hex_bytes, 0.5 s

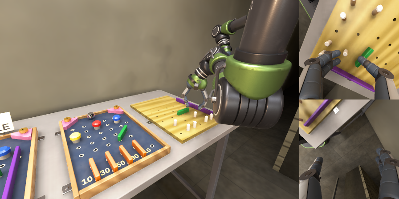R 421 151 837, 0 100 0, -5 0 100, 126, tips 0 -75 146, 12 74 147, -12 74 147. L 216 272 626, 0 100 0, -91 0 42, 41, tips 0 30 146, 12 -29 146, -12 -28 147. Base. Camera 336, 0 36 93, 100 0 0

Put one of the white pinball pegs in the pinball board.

8008008008008008000008008008008008008008008008007E77D79DA800800800AC0800800800800800800800800800800800800
